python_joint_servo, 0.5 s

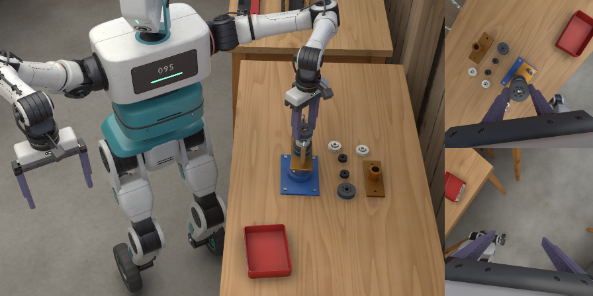R joints -31 138 40 66 127 -104 10, 472 -407 1193, 0 0 -100, 0 -100 0, 128. L joints 112 65 -97 111 -77 99 59, 408 317 1020, 1 0 -100, 23 -97 0, 55. Torso joints 346. Camera 1532 -491 2301, -64 31 -70, 45 89 -2
right.servo_j([-0.540, 2.403, 0.706, 1.151, 2.220, -1.816, 0.170])
right.gripper.move(0.128)
left.servo_j([1.962, 1.142, -1.690, 1.934, -1.341, 1.731, 1.035])
left.gripper.move(0.055)
torso.move(0.346)

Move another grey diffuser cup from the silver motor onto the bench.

right.servo_j([-0.540, 2.403, 0.706, 1.153, 2.220, -1.815, 0.171])
left.servo_j([2.040, 1.265, -1.658, 1.877, -1.327, 1.868, 0.878])
left.gripper.move(0.045)
